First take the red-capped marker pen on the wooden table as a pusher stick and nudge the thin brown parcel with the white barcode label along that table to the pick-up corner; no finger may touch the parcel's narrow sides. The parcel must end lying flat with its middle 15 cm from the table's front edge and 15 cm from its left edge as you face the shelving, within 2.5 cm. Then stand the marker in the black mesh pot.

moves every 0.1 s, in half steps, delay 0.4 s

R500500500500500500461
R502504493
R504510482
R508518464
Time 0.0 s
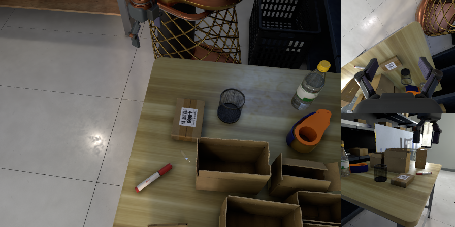C559 R479659417500600500560500580096e503572467

R510526447
R508534428494510499500
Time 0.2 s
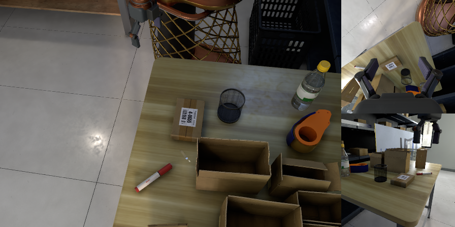C559 R479659417500600500560500580093e503572467

R504542416488526497500
R501550409481538495500
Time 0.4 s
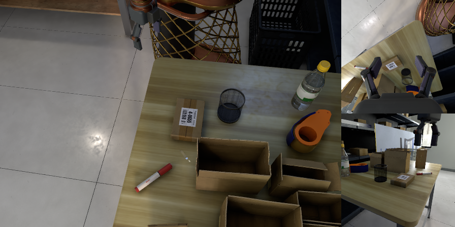C559 R479660415500600500560500580078e503573465

R497550407476544495500
R497550410476546495500
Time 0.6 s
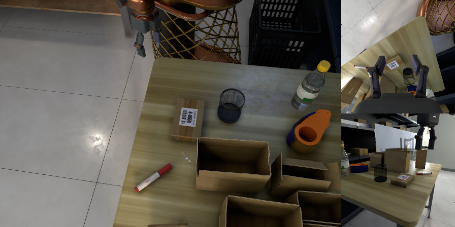C559 R481663408500600500561500580060e503577460

R497548407475548494500
R504546406474548495500
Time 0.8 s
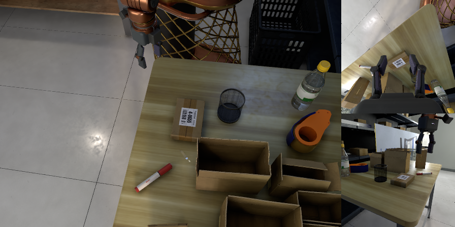C559 R481668399502600495569502572057e502582454

R510546404474548495500
R521544409475548494500
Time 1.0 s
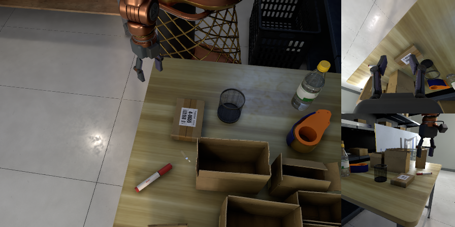C559 R481674389502599488580506560057e501588449

R525546411475548494500
R529548413475548497500
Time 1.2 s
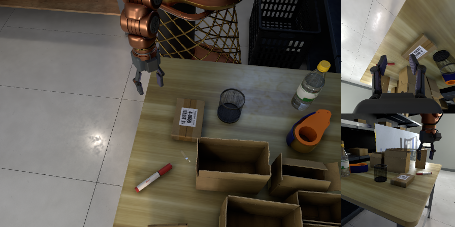C559 R481679379502598479589508544057e501594445

R531546411475548497500
R530548414474546495500
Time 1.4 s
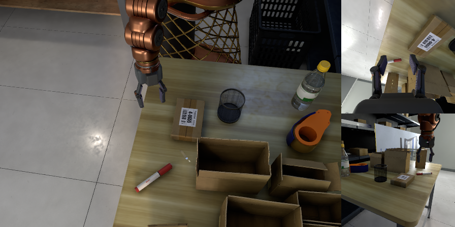C559 R482683369499596471596509528057e502599440

R530554417474546495500
R524552426476542495500
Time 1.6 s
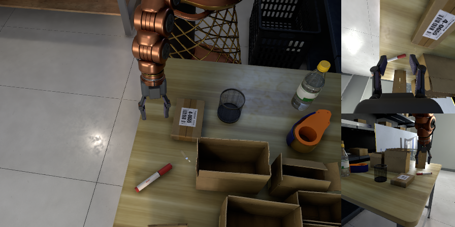C559 R485689360496593464599508510057e505605436

R520556440482532496500
R509544458487520500500
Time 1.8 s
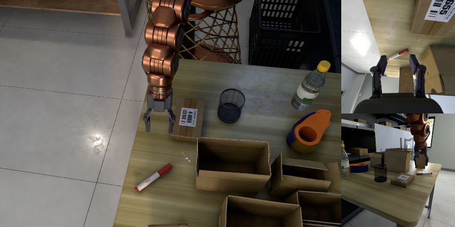C559 R489694351491590458599507493057e509612431

R502536476
R500520487497502500500
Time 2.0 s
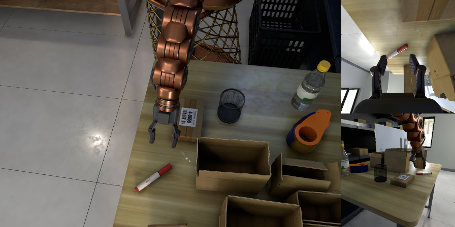C559 R492700342485587453597503476057e514619426

hold
hold
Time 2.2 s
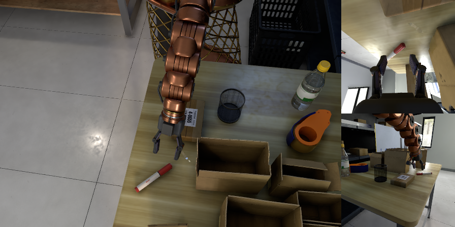C559 R493705336482585450594501466057e518627422

hold
hold
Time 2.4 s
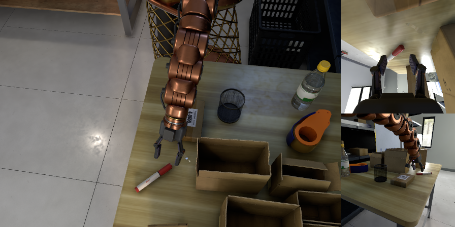C559 R494709334480584450593500464057e519633420

R498504497
R496510491
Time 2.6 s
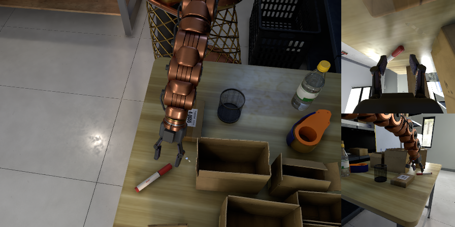C559 R494709334481584449593500464057e519634420

R494518485
R493520480
R493524480
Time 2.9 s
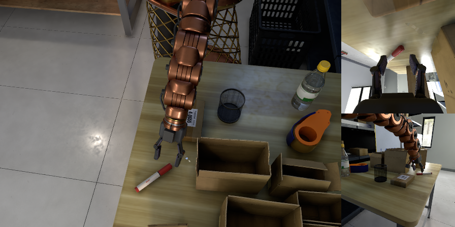C559 R493709334481584449593500464057e519634420

R494528485
R496522488
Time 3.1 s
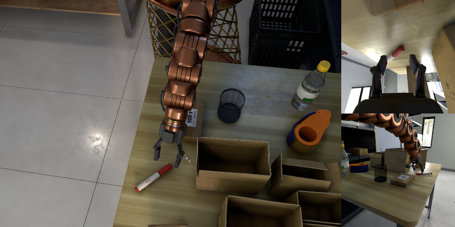C559 R493710333481584449593500464057e519636419

R498514494
R499510498
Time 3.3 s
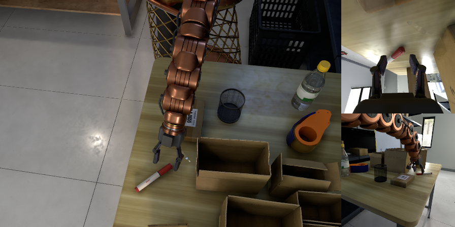C559 R492712331481584449593500464057e519640418

hold
R500498500498500501460
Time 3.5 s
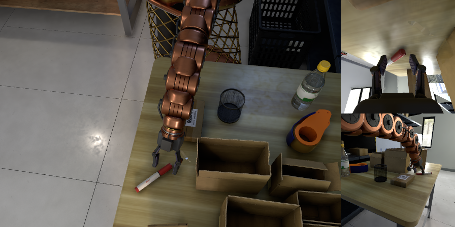C559 R492716329481584450593500464057e518646417

R500498500500500500460e493496500
R502498499500500500460
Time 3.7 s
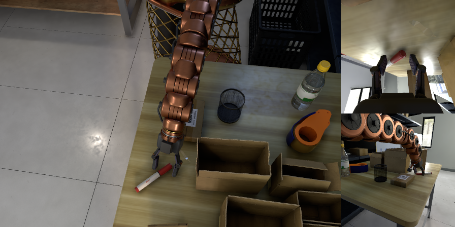C559 R491718328481584450593500464057e518649416

R500500500500500500460
R503500500500500500460
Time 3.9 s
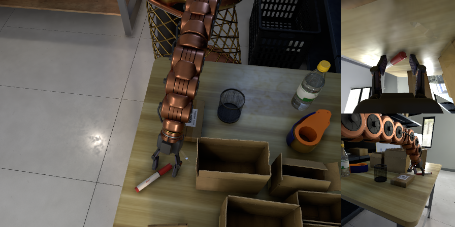C559 R491718328481584449593500464057e518649416

R496502501500500500463
hold
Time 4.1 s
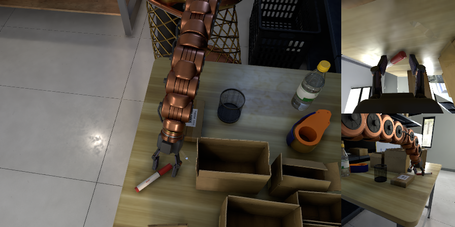C559 R491717328480584449593500464053e517649416

hold
hold
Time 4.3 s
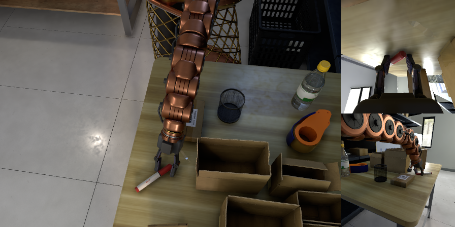C559 R492717328481584449594500465037e517648416

hold
hold
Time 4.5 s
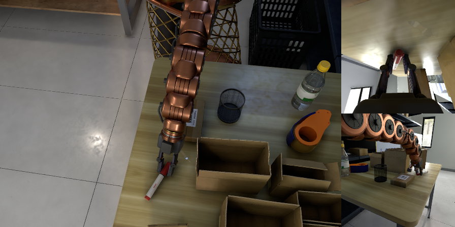C559 R492717328481584449593500465021e517648417

hold
hold
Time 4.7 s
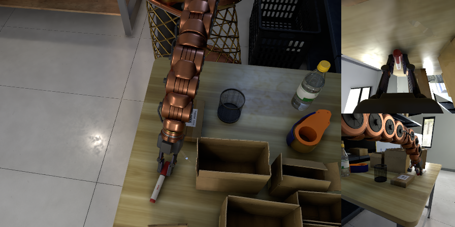C559 R491717328481584449594500465020e517648417

hold
R498490507500502500500
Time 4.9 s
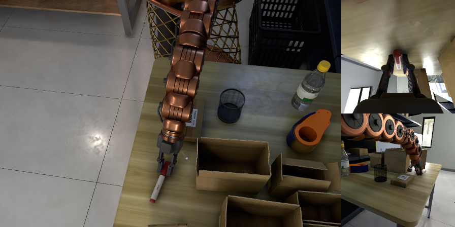C559 R491717328481584449594500465020e517648417

R498474514500504497500
R504458522505510486500
